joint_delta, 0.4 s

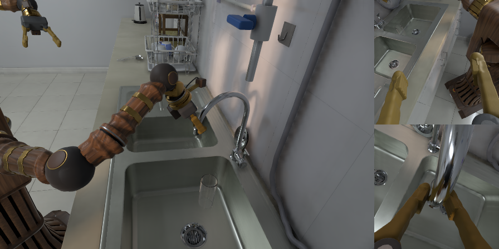R joints 136 78 70 78 76 86 29, 475 -645 397, 47 -30 -83, -55 -84 0, 22. L joints 152 28 42 87 18 -76 103, 398 50 526, -29 -79 -53, -96 27 12, 100. Torso joints 295. Camera -39 -919 799, 70 43 -57, 56 -83 7

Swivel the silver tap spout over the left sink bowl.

R457383476504491510714490 L499500500500500500500500
